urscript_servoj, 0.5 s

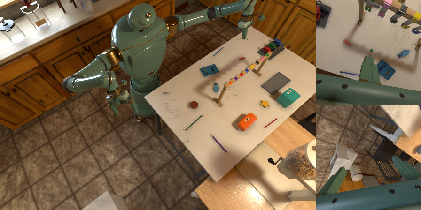R joints 135 70 -89 111 -126 114 -134, 511 -362 310, 48 -1 -87, 60 73 33, 110. L joints 100 76 -49 81 137 -143 -111, 488 563 280, 29 2 -96, 19 -98 4, 0. Torso joints 235. Base. Camera 973 -417 1153, -41 22 -88, 57 82 -6
servoj([2.3490, 1.2275, -1.5597, 1.9373, -2.1976, 1.9925, -2.3308]) # right
rq_move(0) # right
servoj([1.7445, 1.3260, -0.8636, 1.4132, 2.3924, -2.5025, -1.9335]) # left
rq_move(255) # left
set_torso([0.235])
set_base([0.000, 0.000, 0.0000])

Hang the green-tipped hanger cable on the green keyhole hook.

servoj([2.3493, 1.2273, -1.5601, 1.9372, -2.1981, 1.9934, -2.3311]) # right
servoj([1.4087, 1.2840, -0.6536, 1.2431, 1.9568, -1.9392, -2.5928]) # left
rq_move(254) # left
set_base([0.000, 0.000, 0.0006])
